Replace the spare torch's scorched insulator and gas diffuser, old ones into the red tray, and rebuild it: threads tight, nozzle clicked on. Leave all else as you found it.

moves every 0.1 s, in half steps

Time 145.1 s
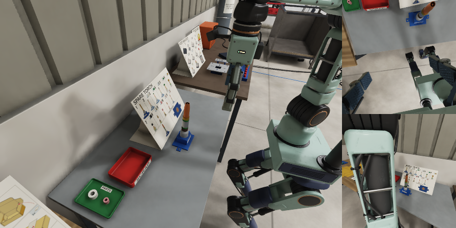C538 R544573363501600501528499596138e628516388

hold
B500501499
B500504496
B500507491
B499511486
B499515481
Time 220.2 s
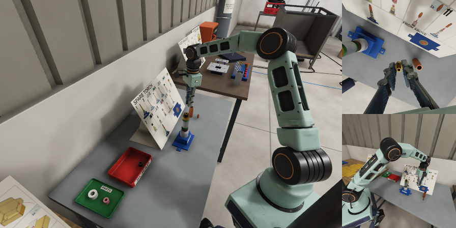C538 R529643451500600499474501596017e582542388

R500606502502612500500
R498602500500612500500
R498596498500604500500
R500576498500568502500
R500554500
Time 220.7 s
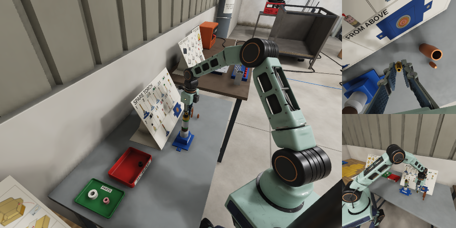C538 R529669451500600499560500580017e572550393

R502526500502504500500
hold
R498498498500500500500
hold
R500500500
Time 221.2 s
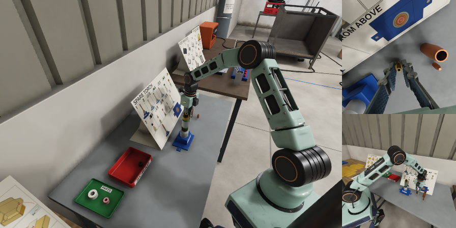C538 R529672451500600500562500579017e571551393

R500502500
R500506500
R500508500
R500510500
R500510500500500500515
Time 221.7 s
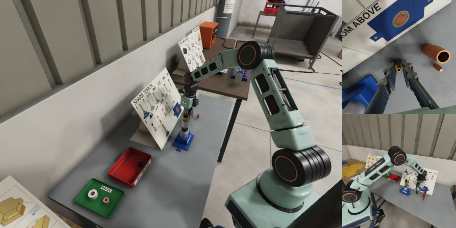C538 R529674451500600500562500579017e571552394

R500500500
hold
hold
hold
hold
hold
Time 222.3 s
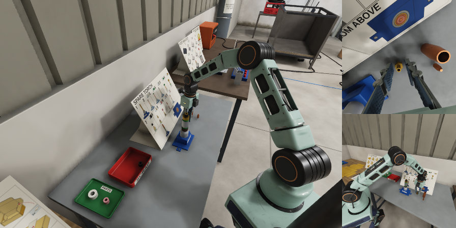C538 R529674451500600500562500579032e571552394

R500482500
R500460500
R500436500
R500418500500500500510
R500404500
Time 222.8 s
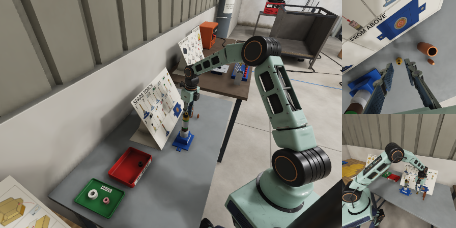C538 R529661451500600500562500579033e573546390

R502398498
R500398494
R497402484
R495408470
R492416452
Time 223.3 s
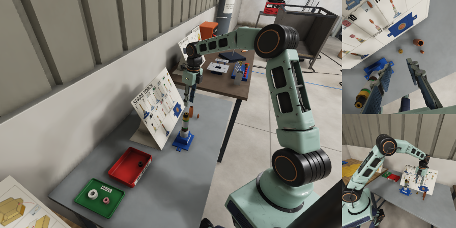C538 R528634448500600500562500579042e577535379

R487430432
R485448419
R482468411
R482482405
R487500418
